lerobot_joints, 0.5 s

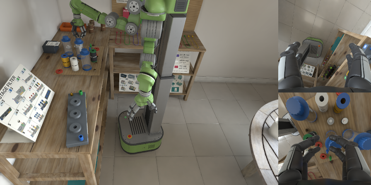R joints 28 5 81 23 67 -146 63, 516 -392 243, 3 14 -99, 87 -49 -4, 25, tips 18 -20 147, 18 20 147, -18 21 146, -18 -20 146. L joints 73 -43 96 64 110 160 -132, 180 510 222, 0 0 -100, 98 20 0, 126, tips 18 74 147, 18 -74 147, -18 -74 147, -18 74 147. Torso joints 839. Base. Camera 394 1113 965, -22 -70 -68, -97 22 8
{"right_j1.pos": 28.2, "right_j2.pos": 5.2, "right_j3.pos": 81.4, "right_j4.pos": 23.2, "right_j5.pos": 66.8, "right_j6.pos": -145.8, "right_j7.pos": 62.6, "right_grip.pos": 19, "right_thumb_x.pos": 18.4, "right_thumb_y.pos": -20.3, "right_thumb_z.pos": 146.7, "right_index_x.pos": 18.4, "right_index_y.pos": 20.2, "right_index_z.pos": 146.6, "right_middle_x.pos": -18.4, "right_middle_y.pos": 20.6, "right_middle_z.pos": 146.3, "right_ring_x.pos": -18.4, "right_ring_y.pos": -20.5, "right_ring_z.pos": 146.3, "left_j1.pos": 72.7, "left_j2.pos": -43.3, "left_j3.pos": 95.5, "left_j4.pos": 64.5, "left_j5.pos": 110.0, "left_j6.pos": 159.5, "left_j7.pos": -131.5, "left_grip.pos": 100, "left_thumb_x.pos": 18.4, "left_thumb_y.pos": 74.0, "left_thumb_z.pos": 146.6, "left_index_x.pos": 18.4, "left_index_y.pos": -74.1, "left_index_z.pos": 146.5, "left_middle_x.pos": -18.4, "left_middle_y.pos": -74.1, "left_middle_z.pos": 146.5, "left_ring_x.pos": -18.4, "left_ring_y.pos": 74.1, "left_ring_z.pos": 146.5, "t1.pos": 839.0, "forward.pos": 0.0, "left.pos": 0.0, "turn_left.pos": 0.0}

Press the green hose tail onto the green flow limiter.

{"right_j1.pos": 45.2, "right_j2.pos": 15.4, "right_j3.pos": 65.9, "right_j4.pos": 22.5, "right_j5.pos": 68.6, "right_j6.pos": -137.9, "right_j7.pos": 45.5, "right_grip.pos": 19, "right_thumb_x.pos": 18.4, "right_thumb_y.pos": -20.4, "right_thumb_z.pos": 146.7, "right_index_x.pos": 18.4, "right_index_y.pos": 20.3, "right_index_z.pos": 146.5, "right_middle_x.pos": -18.4, "right_middle_y.pos": 20.7, "right_middle_z.pos": 146.2, "right_ring_x.pos": -18.4, "right_ring_y.pos": -20.5, "right_ring_z.pos": 146.3, "left_j1.pos": 72.6, "left_j2.pos": -43.3, "left_j3.pos": 95.5, "left_j4.pos": 64.5, "left_j5.pos": 110.0, "left_j6.pos": 159.5, "left_j7.pos": -131.4, "left_grip.pos": 100, "left_thumb_x.pos": 18.4, "left_thumb_y.pos": 74.0, "left_thumb_z.pos": 146.6, "left_index_x.pos": 18.4, "left_index_y.pos": -74.1, "left_index_z.pos": 146.5, "left_middle_x.pos": -18.4, "left_middle_y.pos": -74.1, "left_middle_z.pos": 146.5, "left_ring_x.pos": -18.4, "left_ring_y.pos": 74.1, "left_ring_z.pos": 146.5, "t1.pos": 839.1, "forward.pos": -0.1, "left.pos": -0.1, "turn_left.pos": 0.0}
